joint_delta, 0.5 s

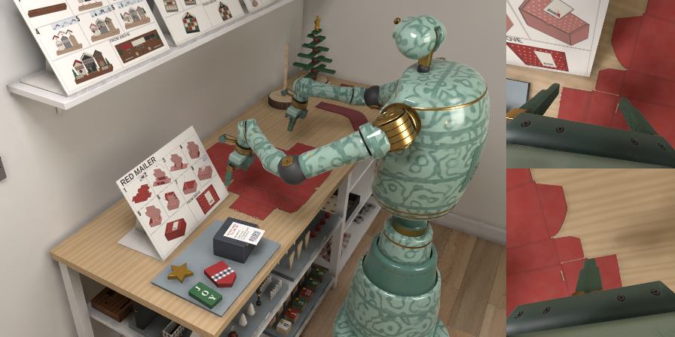R joints 54 22 -43 72 71 -106 62, 606 -217 104, 25 0 -97, 0 -100 0, 0. L joints 62 28 -59 72 78 -96 65, 608 215 103, 26 0 -97, -1 -100 0, 110. Torso joints 358. Base. Camera -249 1543 1143, 43 -73 -54, -86 -51 1

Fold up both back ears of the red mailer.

R486464482387419634417500 L471458496381433616406424 B500500500
